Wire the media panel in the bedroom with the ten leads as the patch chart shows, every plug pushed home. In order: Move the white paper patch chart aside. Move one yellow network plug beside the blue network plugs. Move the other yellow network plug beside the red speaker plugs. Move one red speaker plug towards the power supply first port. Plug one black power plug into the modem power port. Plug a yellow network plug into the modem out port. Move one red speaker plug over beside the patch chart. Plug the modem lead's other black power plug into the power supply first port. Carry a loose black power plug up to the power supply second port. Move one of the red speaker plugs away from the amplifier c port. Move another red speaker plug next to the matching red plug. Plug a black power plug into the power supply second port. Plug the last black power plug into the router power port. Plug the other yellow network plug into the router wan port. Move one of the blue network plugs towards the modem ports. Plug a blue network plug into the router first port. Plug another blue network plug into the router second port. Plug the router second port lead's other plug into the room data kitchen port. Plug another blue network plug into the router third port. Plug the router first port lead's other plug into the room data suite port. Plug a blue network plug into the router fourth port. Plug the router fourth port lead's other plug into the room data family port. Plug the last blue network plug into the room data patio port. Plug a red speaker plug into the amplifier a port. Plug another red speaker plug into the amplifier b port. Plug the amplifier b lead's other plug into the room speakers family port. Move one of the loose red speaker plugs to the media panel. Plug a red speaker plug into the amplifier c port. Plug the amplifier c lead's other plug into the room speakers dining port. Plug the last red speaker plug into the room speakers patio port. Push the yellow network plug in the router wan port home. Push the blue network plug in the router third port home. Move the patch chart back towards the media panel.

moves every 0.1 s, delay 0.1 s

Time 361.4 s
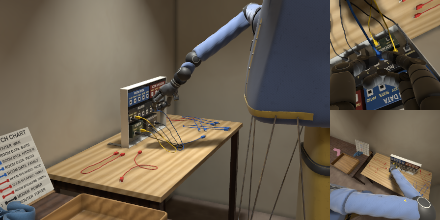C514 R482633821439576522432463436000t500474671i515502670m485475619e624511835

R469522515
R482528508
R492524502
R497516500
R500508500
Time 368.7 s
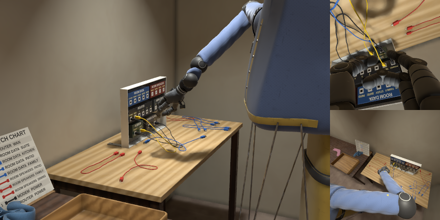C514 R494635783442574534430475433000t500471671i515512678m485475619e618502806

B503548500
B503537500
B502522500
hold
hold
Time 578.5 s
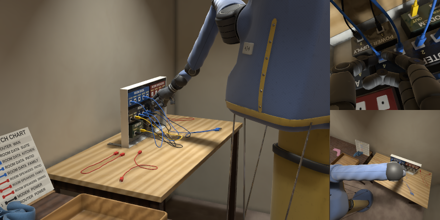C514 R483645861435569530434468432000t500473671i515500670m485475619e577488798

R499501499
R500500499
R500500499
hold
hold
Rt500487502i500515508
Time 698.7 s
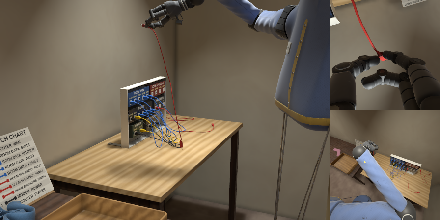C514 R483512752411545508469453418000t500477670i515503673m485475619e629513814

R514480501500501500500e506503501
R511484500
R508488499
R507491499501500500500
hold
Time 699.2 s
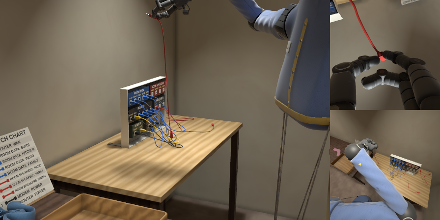C514 R489503753411544509468453418000t500477670i515503673m485475619e629513814

hold
hold
hold
hold
hold
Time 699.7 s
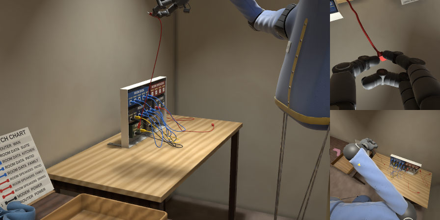C514 R489502753411544509468453418000t500477670i515503673m485475619e629513814

hold
hold
hold
hold
hold
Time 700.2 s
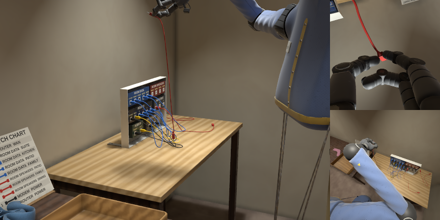C514 R489502753411544509468453418000t500477670i515503673m485475619e629513814

hold
hold
hold
R502500497
hold
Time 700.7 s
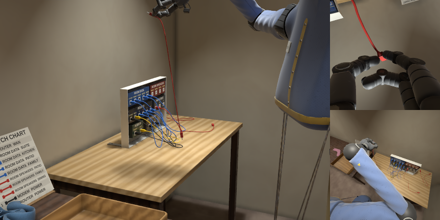C514 R489502753411544509468453418000t500477670i515503673m485475619e629513814

hold
hold
hold
hold
hold
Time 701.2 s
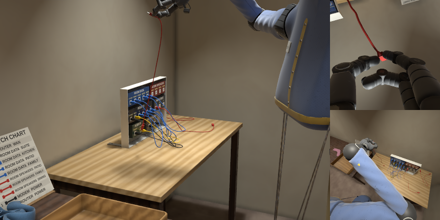C514 R489502753411544509468453418000t500477670i515503673m485475619e629513814

hold
hold
hold
hold
hold
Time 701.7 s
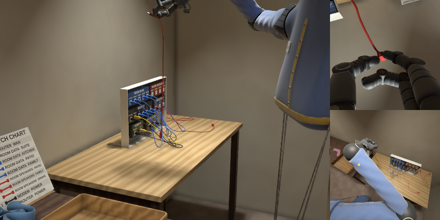C514 R489502753411544509468453418000t500477670i515503673m485475619e629513814

hold
hold
hold
hold
hold
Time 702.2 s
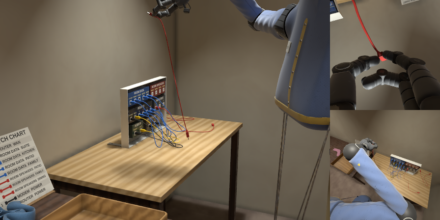C514 R489502753411544509468453418000t500477670i515503673m485475619e629513814

hold
hold
hold
hold
hold
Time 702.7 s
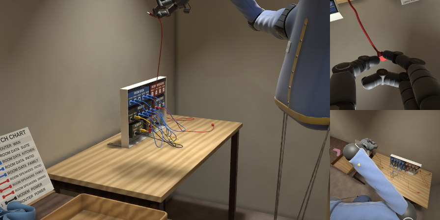C514 R489502753411544509468453418000t500477670i515503673m485475619e629513814

hold
hold
hold
hold
hold
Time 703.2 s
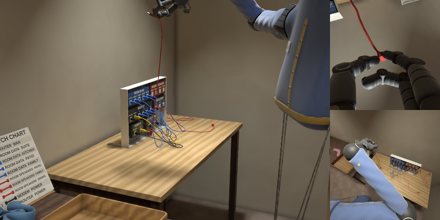C514 R489502753411544509468453418000t500477670i515503673m485475619e629513814

hold
hold
hold
hold
hold
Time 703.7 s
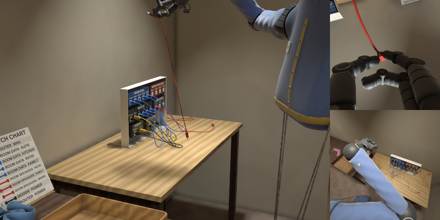C514 R489502753411544509468453418000t500477670i515503673m485475619e629513814

hold
hold
hold
hold
hold
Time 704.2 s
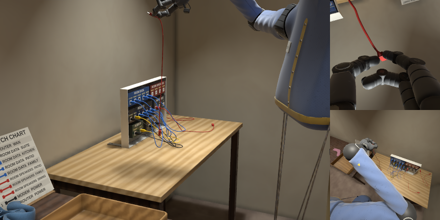C514 R489502753411544509468453418000t500477670i515503673m485475619e629513814

hold
hold
hold
hold
hold
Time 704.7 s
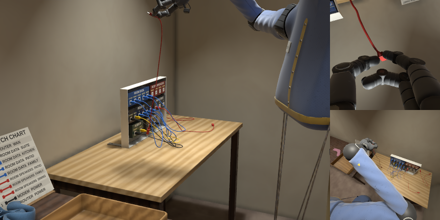C514 R489502753411544509468453418000t500477670i515503673m485475619e629513814

hold
hold
hold
hold
hold
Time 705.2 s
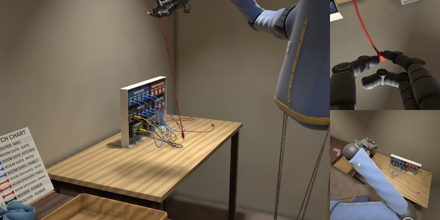C514 R489502753411544509468453418000t500477670i515503673m485475619e629513814

hold
hold
hold
hold
hold
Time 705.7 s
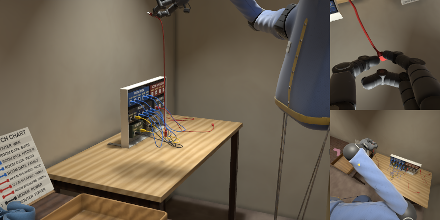C514 R489502753411544509468453418000t500477670i515503673m485475619e629513814

hold
hold
hold
hold
hold
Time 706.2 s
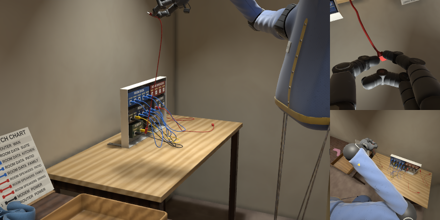C514 R489502753411544509468453418000t500477670i515503673m485475619e629513814

hold
hold
hold
hold
hold
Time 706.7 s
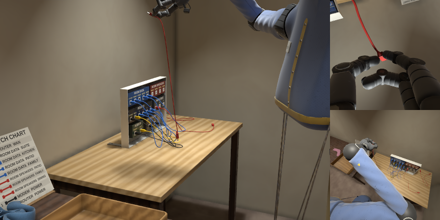C514 R489502753411544509468453418000t500477670i515503673m485475619e629513814

hold
hold
hold
hold
hold
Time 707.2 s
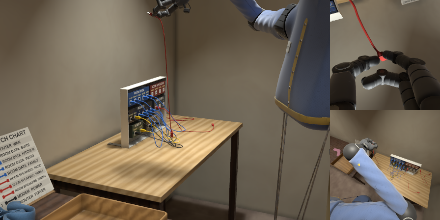C514 R489502753411544509468453418000t500477670i515503673m485475619e629513814

hold
hold
hold
hold
hold
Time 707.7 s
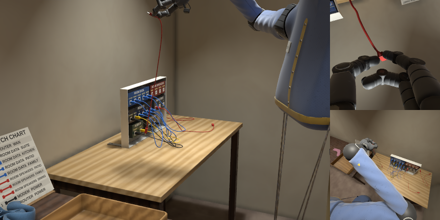C514 R489502753411544509468453418000t500477670i515503673m485475619e629513814

hold
hold
hold
hold
hold
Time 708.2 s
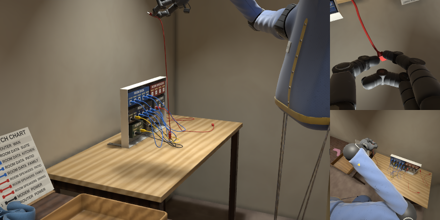C514 R489502753411544509468453418000t500477670i515503673m485475619e629513814

hold
hold
hold
hold
hold
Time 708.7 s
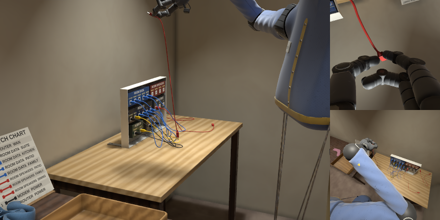C514 R489502753411544509468453418000t500477670i515503673m485475619e629513814

hold
hold
hold
hold
hold
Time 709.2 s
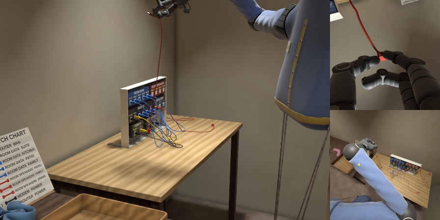C514 R489502753411544509468453418000t500477670i515503673m485475619e629513814

hold
hold
hold
hold
hold
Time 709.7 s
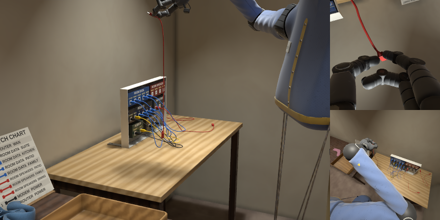C514 R489502753411544509468453418000t500477670i515503673m485475619e629513814

hold
hold
hold
hold
hold
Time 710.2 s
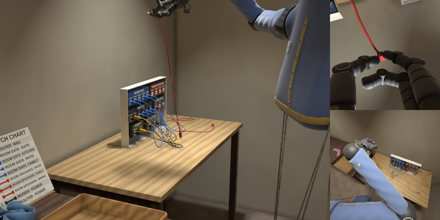C514 R489502753411544509468453418000t500477670i515503673m485475619e629513814

hold
hold
hold
hold
hold
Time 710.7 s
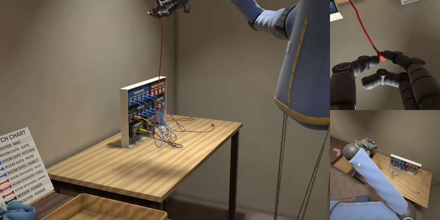C514 R489502753411544509468453418000t500477670i515503673m485475619e629513814

hold
hold
R502506498500497500500
R503513498500494500500
R505521498500491500500
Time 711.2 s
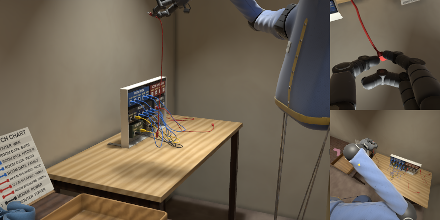C514 R489503753411544508469453417000t500477670i515503673m485475619e630513814

R505525498499490500500
R505527498499489499500e536526498
R505527497500488499500
R504527497500487500500
R504527498500488500500
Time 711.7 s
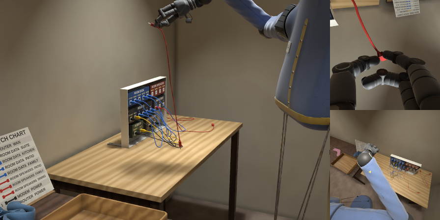C514 R491516752411546492484453413000t500477670i515503673m485475619e645524814

R505527498500488499500
R505526497499488499500e522515495
R504524497499489500500e518515495
R503520499500491500500
R503516498500493500500
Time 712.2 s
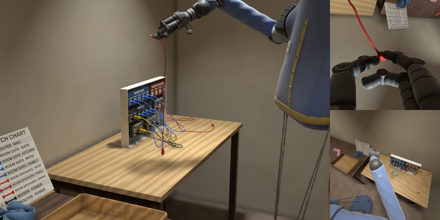C514 R493531751416546473503453412000t500476670i515503673m485475619e658531811

R503512498500495500500
R502507498500497500500
hold
hold
hold
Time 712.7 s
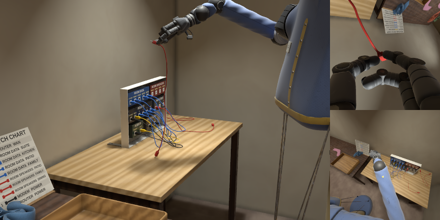C514 R493535750418546467508453412000t500476670i515503673m485475619e659532811

hold
hold
hold
hold
hold
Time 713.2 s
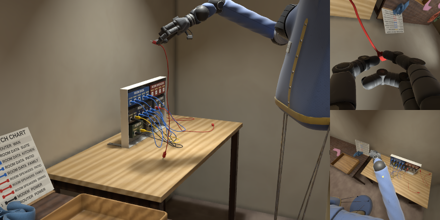C514 R493535750418546467508453412000t500476670i515503673m485475619e659532811

hold
hold
hold
hold
hold
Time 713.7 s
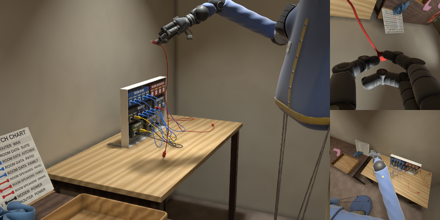C514 R493535750418546467508453412000t500476670i515503673m485475619e659532811

hold
hold
hold
hold
hold
